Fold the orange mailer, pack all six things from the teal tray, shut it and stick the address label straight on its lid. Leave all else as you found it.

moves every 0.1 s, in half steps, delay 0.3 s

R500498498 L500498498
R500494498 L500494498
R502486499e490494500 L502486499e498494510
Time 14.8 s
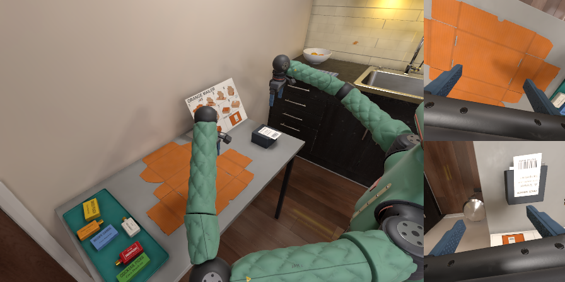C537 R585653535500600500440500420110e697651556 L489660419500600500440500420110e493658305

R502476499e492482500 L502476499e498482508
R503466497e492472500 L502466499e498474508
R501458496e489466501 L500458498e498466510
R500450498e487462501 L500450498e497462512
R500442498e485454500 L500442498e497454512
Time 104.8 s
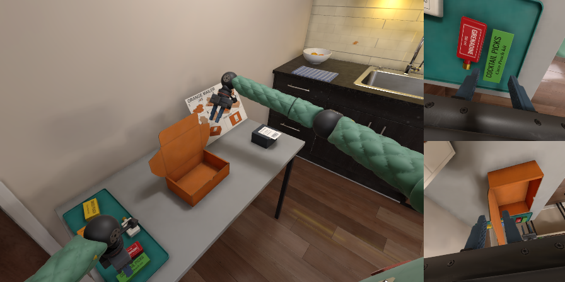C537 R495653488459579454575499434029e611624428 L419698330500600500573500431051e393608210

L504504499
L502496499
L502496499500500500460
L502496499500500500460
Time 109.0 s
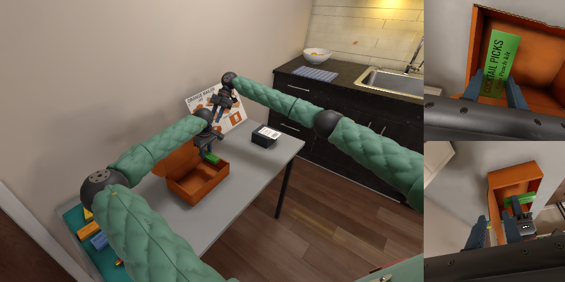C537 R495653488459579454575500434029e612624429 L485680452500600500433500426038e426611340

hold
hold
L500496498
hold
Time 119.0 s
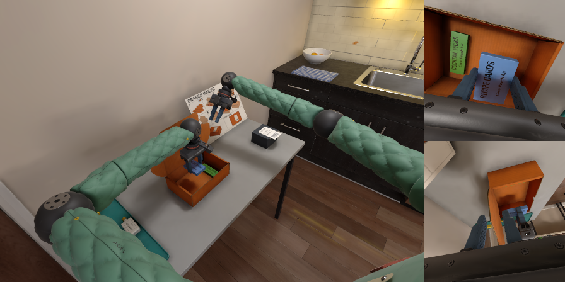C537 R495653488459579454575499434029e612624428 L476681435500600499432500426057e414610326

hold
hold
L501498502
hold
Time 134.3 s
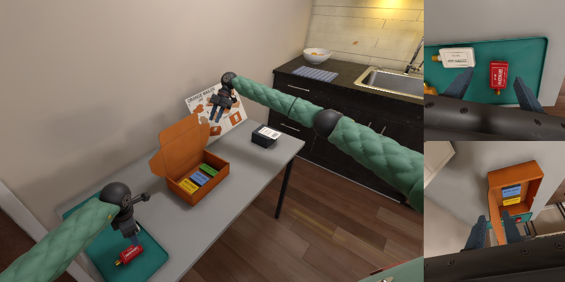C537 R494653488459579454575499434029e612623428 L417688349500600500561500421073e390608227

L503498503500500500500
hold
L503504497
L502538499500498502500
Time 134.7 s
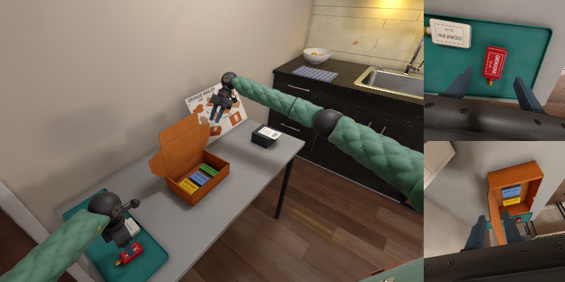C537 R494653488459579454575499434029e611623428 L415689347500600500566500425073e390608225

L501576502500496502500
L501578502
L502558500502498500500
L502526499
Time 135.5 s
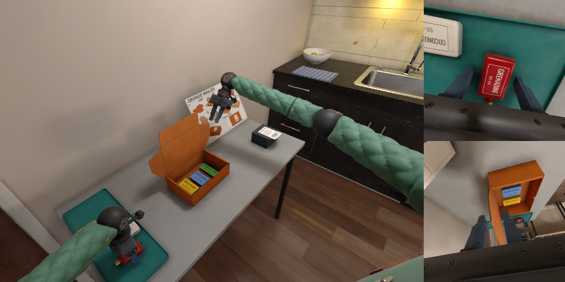C537 R494653488460579454575499434029e612623428 L415706347500600500568500426073e390612228

L502498500500500500460
L502496499500500500460
L502496499500500500460
L502496499500500500490
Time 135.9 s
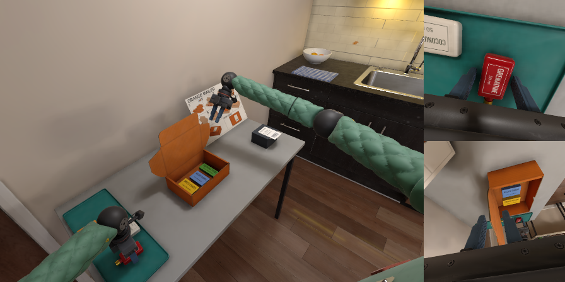C537 R494653488459579454575499434029e612623428 L415706347500600500568500426052e390612228

L502496499500500500490
L502496499500500500490
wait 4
L505442503500502500500
L509392515500510500500
L530398547500534502500e491482551
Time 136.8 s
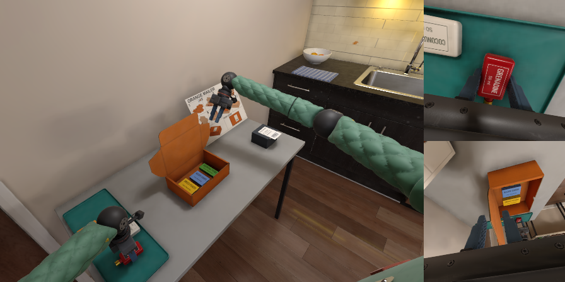C537 R494653488459579454575499434029e612623428 L415706347500600500568500426045e390612228

L549432582500556502500e488494604
L558458605499568504500e490504630
L561470610501574502500e497504635
L563472611501576502500e502502632
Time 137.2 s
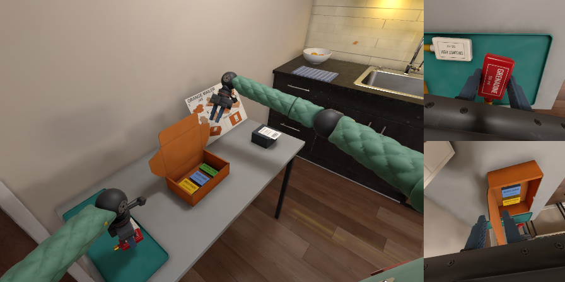C537 R495652488459579454575500433029e612623428 L421687357499600500548501412045e389609237

L564472607501574502500e510502634
L568472608501570502500e517500638
L572476609501562502500e525502640
L573484605500550500500e529506631
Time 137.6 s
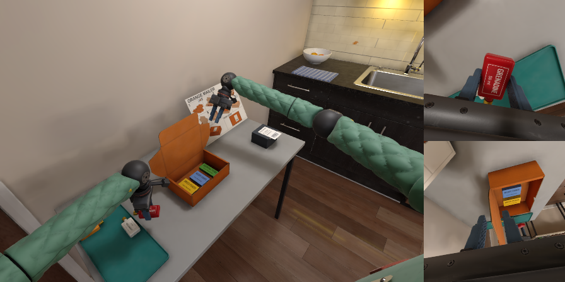C537 R494653488460579454575499434029e612623429 L434682381498600501494501400045e389609263

L575490603500540500500e536508629
L578496602500528500500e543510626
L580498599500520500500e549512624
L585500598500518500500e559514628
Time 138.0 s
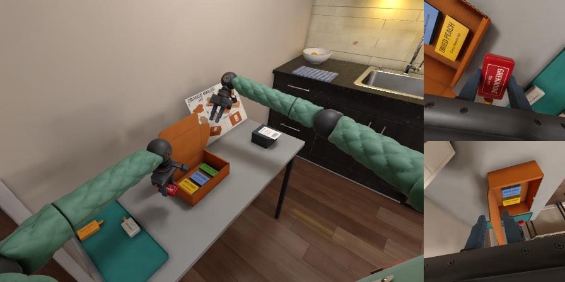C537 R495653488460579454575499434029e612623428 L450679404498600502455501411045e396608290

L583502595500516500500e562514621
L585500598500514498500
L582500599500514498500
L582500599500516498500
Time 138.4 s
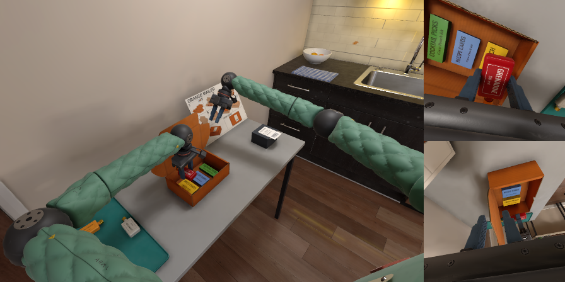C537 R495653488459579454575499434029e612624429 L468680426499600501443500418045e407609315

L577502589500516500500
L548500553
hold
L499496498
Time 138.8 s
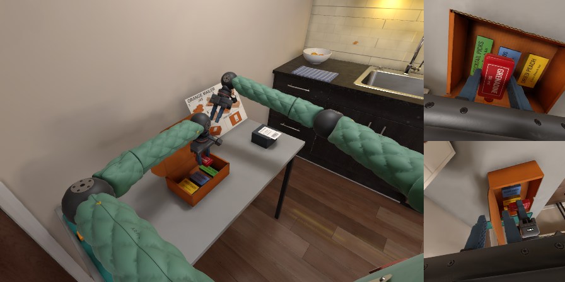C537 R495653488459579454575499434029e612624429 L486681447500600500433500426045e423611337

hold
hold
hold
L499498498
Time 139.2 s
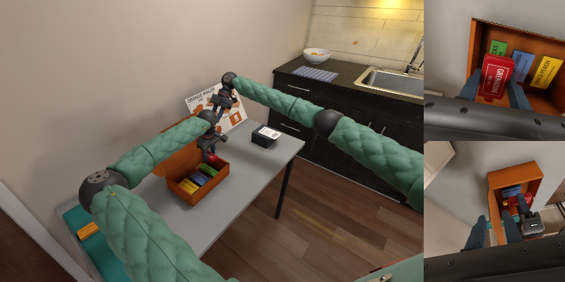C537 R495653488459579454575500434029e612624429 L488681449500600500433500426045e425611339

L497498497
hold
hold
hold
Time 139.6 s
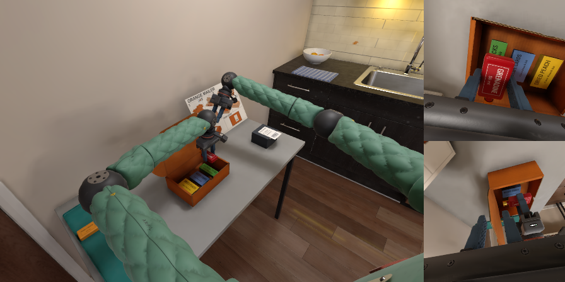C537 R495653488459579454575499433029e612624429 L488681449500600500433500426045e425611339

hold
L502534499500502500500
L505570497
L503578497500502500500
L500564498
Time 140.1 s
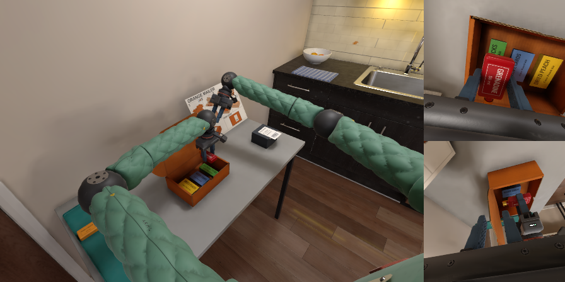C537 R495653488459579454575499434029e612624429 L487681449500600501433500426045e425613339

L502548499
L503536497500500500511
L500518498
hold
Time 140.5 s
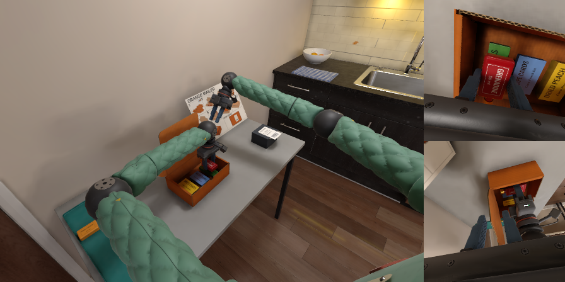C537 R495653488459579454575499434029e612624429 L488698449500600500432500427045e427621340

hold
hold
hold
hold
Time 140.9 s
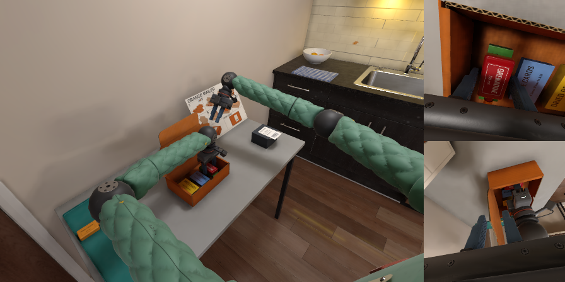C537 R495653488459579454575500434029e612624429 L488702449500600500432500427056e427622340

hold
L503496497
L503496497
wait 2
L505438495e504474507
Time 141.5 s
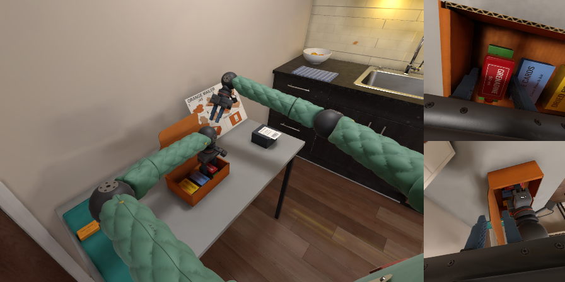C537 R495653488459579454575499434029e612624429 L488702449500600500432500427056e427622340

L503384488500500500503
L482380467502500500500
L458420438502500500505
L432456417
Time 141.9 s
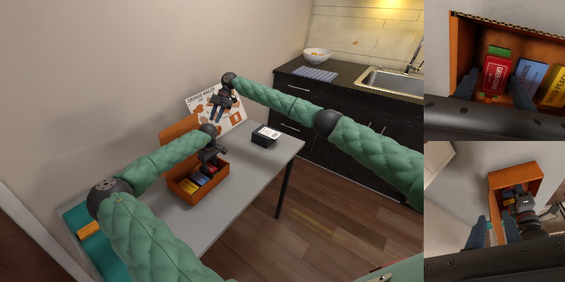C537 R494653488459579454575499434029e612623429 L488690448500600500432500427056e425615339

L417486403500500502503
L408500397501500502500
L407498394501500502503
L411498393e446496394
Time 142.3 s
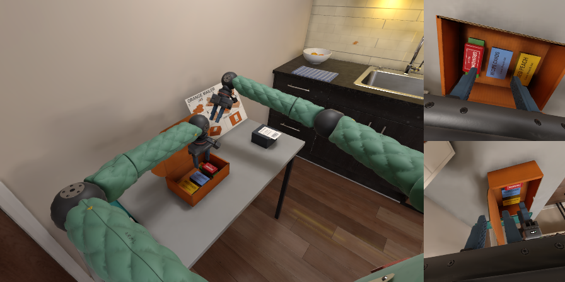C537 R495653488459579454575500434029e612623429 L478679435500600502432501427064e415610328

L415498396500500502503
L415496396501500504500
L411498395
L410500397
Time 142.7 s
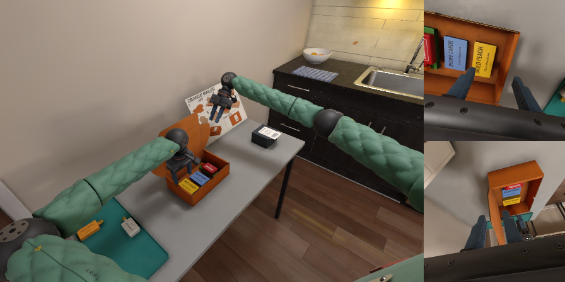C537 R494653488460579454575499433029e612623429 L457679412498600503431501427070e400608303

L409504403500500500504e479502394
L401512409500502500500e485502397
L398522423496504499500e491502419
L390534435493504496500
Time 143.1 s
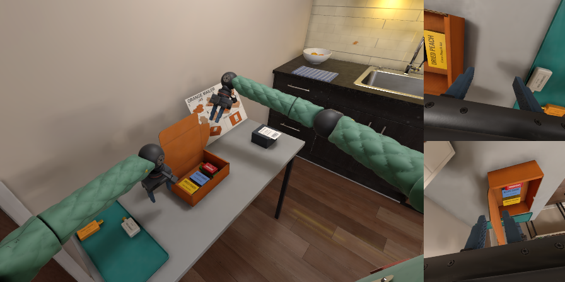C537 R494653488460579454575499434029e612623428 L434680388497600504432501427074e390608268

L397538451493504494500
L436526469
hold
L504496499500500500500
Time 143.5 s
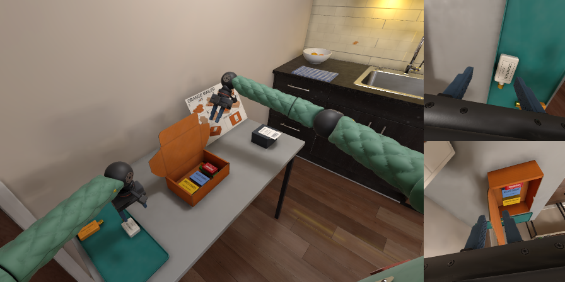C537 R495653488459579454575500433029e612623428 L413686375499600501430500429074e388608253

hold
hold
hold
hold
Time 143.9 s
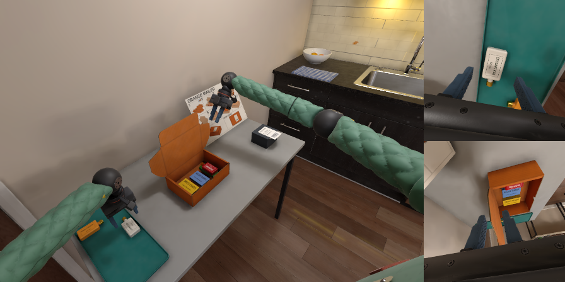C537 R495653488459579454575499434029e612623429 L408689372500600500429501429074e388609248

L504496501
hold
L504496501
hold
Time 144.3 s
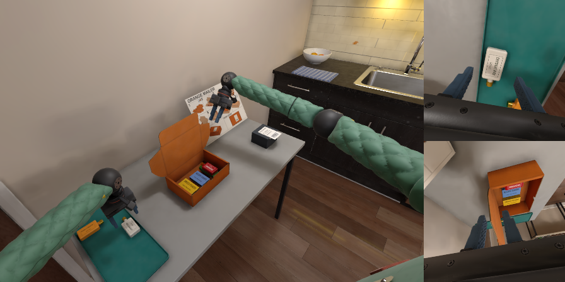C537 R494653488460579454575499434029e612623428 L408689372500600500429501429074e388609249

hold
hold
L502534500
L502570500500498500500
L500572498
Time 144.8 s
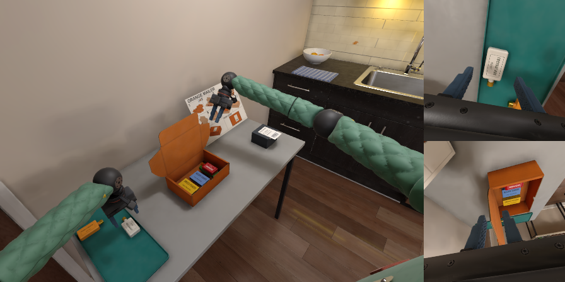C537 R494653488459579454575499434029e612623428 L408689373500600500429500429074e388609249

L500552498e502518525
L502524499e502510525
L502504499e501504521
Le501502521
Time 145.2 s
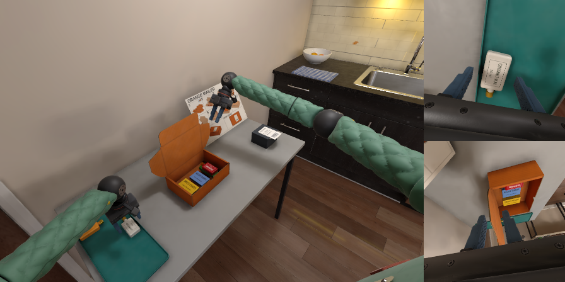C537 R494653488460579454575499434029e612623428 L407702373501600500430501429074e389613252

L502496499500500500460
L502496499500500500460
L502496499500500500460
L502496499500500502460
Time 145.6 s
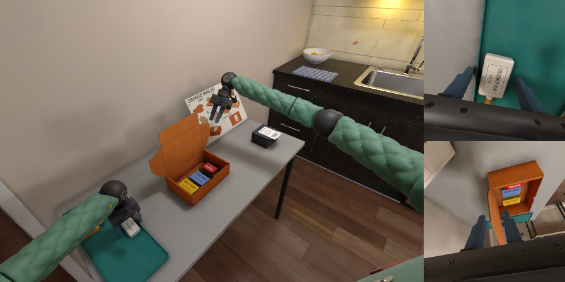C537 R495653488459579454575499434029e612623428 L408704373501600500430501429074e389613252

L502496499500500502490
L502496499500500500490
L502496499500500500490
hold
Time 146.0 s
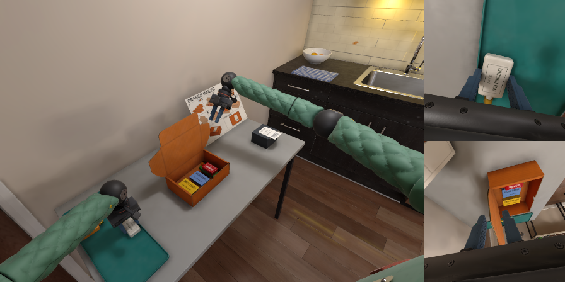C537 R494653488460579454575499434029e612623428 L408704373500600500430500429045e389613252

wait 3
L508444502
L517394506
L549388518501498502500
L582416533503496503500
L601440550
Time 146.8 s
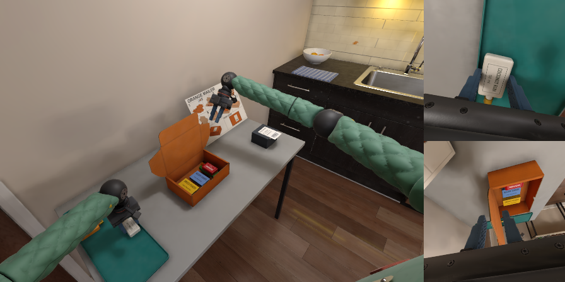C537 R494653488460579454575499434029e612623428 L408697373500600500430500429045e388610251

L604458563501498502500e508494599
L598474576e514494617
L590486584
L587494590499500498500
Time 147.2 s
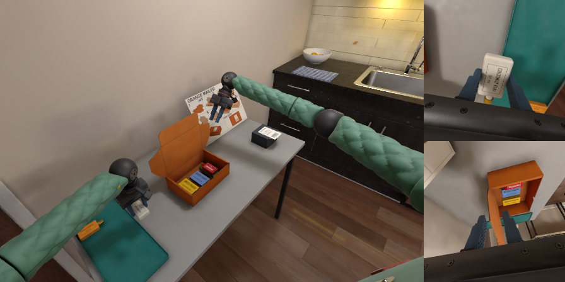C537 R495653488459579454575500434029e612623428 L426681382499600502431500427045e389607263

L586496594
L584502593
L583500597e548510628
L583500597500500498500e554510623
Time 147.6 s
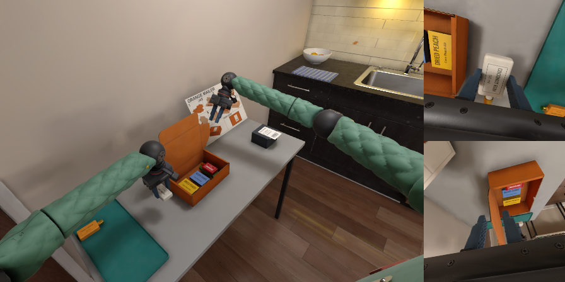C537 R494653488460579454575499434029e612623429 L445679400499600501432500427045e395608288

L583500595e561516620
L580502592e566518615
L577500589500500500500e569516610
L548498555e548512572
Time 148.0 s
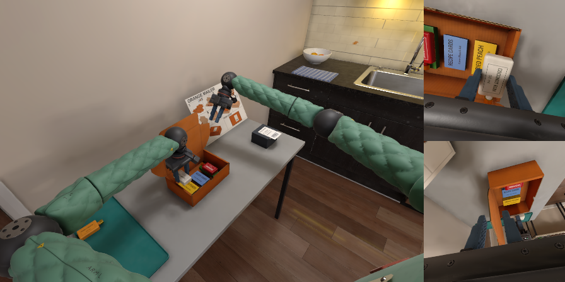C537 R494653488460579454575499434029e612623428 L463680421500600500432500427045e406609313

L517498515
hold
hold
L499496498
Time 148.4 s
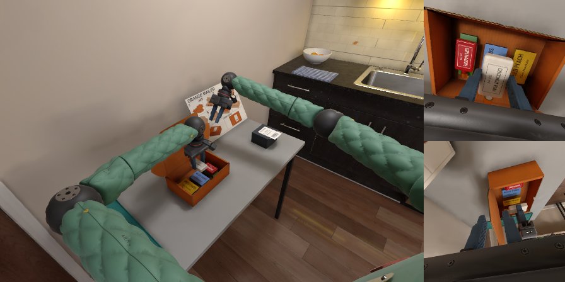C537 R494653488459579454575499434029e612623429 L476681437500600500432499427045e414610326

hold
L500498500
hold
L500496498
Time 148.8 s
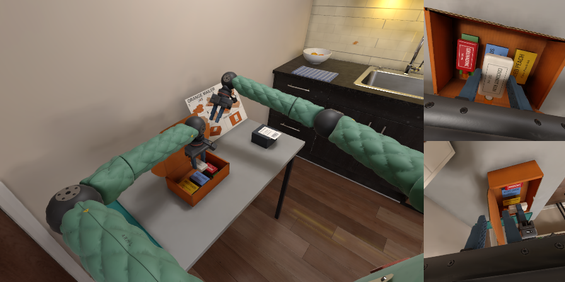C537 R495653488459579454575500434029e612623429 L476680436500600500432500427045e414610326

hold
L500496498
hold
L502516499
L502550499
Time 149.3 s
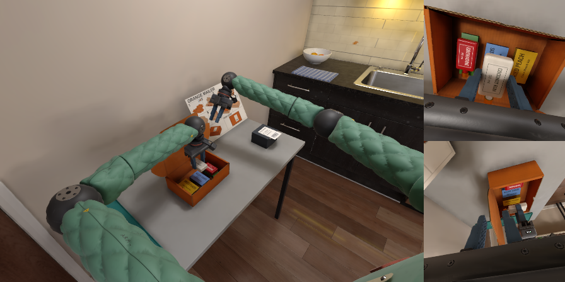C537 R495653488459579454575499434029e612623429 L476681436500600500432500427045e414610326

L502572499500498500500
L500568500
L500558498
L502542499
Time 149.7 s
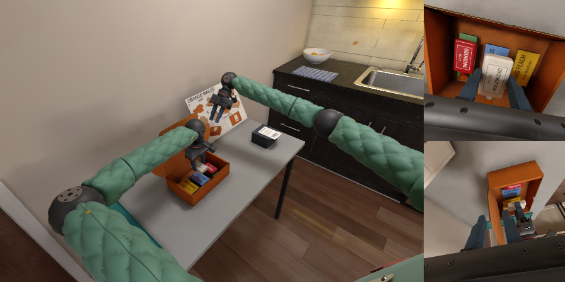C537 R495653488459579454575499434029e612623429 L476686436500600500432500427045e414613326

L503526497500500500511
hold
L502500499
hold
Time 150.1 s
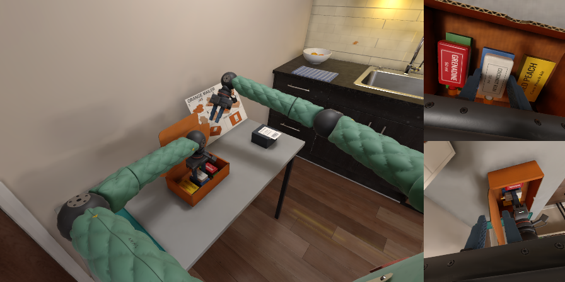C537 R494653488459579454575499434029e612623429 L476700436500600500432500426045e416620327

hold
hold
hold
hold
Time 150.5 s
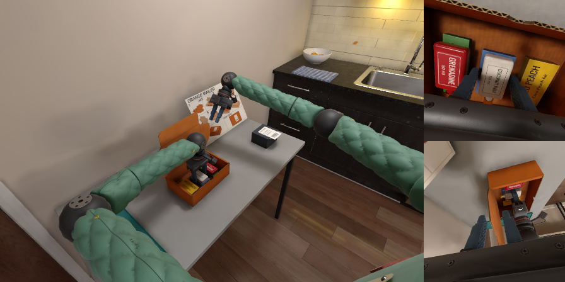C537 R495653488459579454575499434029e612623429 L476701436500600500432500426056e416620327

L503496497
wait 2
L502496499
hold
L502486499
L505440495
L505396489502500500503
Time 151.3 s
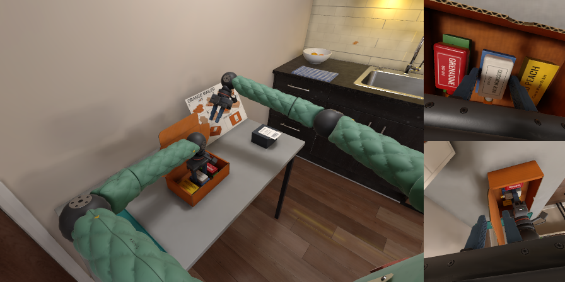C537 R495653488459579454575499434029e612623429 L476701436500600500432500426056e416620327

L485394469502498500500e481456479
L462422445500496500506e468468455
L439458421500494502500e456484429
L422488406501492502503e452496414
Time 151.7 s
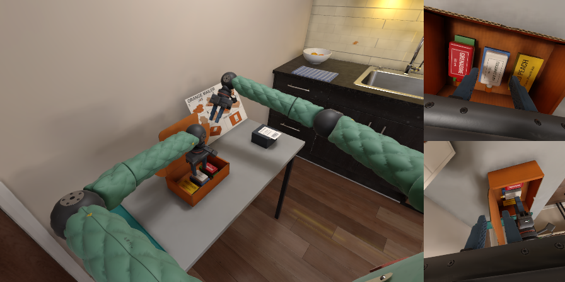C537 R495653488459579454575499434029e612623429 L475684433500600501433501426059e412612323

L414500400501490502500
L416496400501490502504
L418496399501490502500
L418498399501490502503
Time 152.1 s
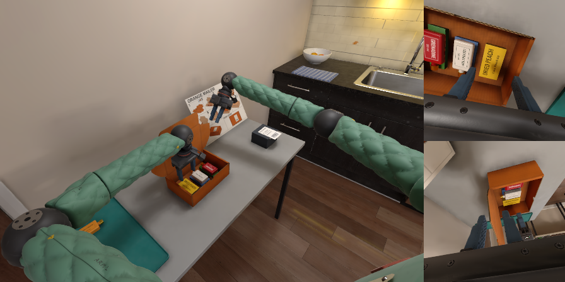C537 R495653488459579454575499434029e612623428 L461680417499600502436501423065e403608309

L415498402501486502500e471498392
L411500410501482502500e478496398
L402502422502470500500e487502412
L394506436500456500500e492508426
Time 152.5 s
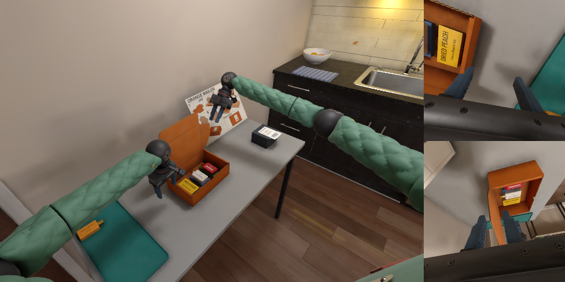C537 R495653488459579454575500433029e612623429 L440679393496600504444501417072e391607276

L385510450499444498500e496508443
L379514464499434498500e498506460
L375512473500426498500
L376514475499424498500
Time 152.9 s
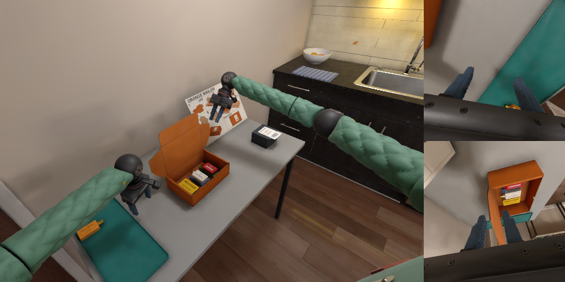C537 R495653488459579454575499434029e612623428 L416682379496600503472502404072e389607255

L376514475499424496500
L380514478501426496500
L378514478500424498500e500508515
L384512479500428498500e500502518
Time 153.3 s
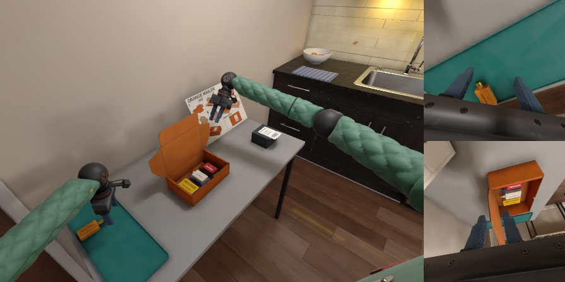C537 R494653488459579454575499434029e612623428 L388685374498600501528501404072e388609248

L431506487500456500500e500508525
L479498495e500512523
Le500504525
hold
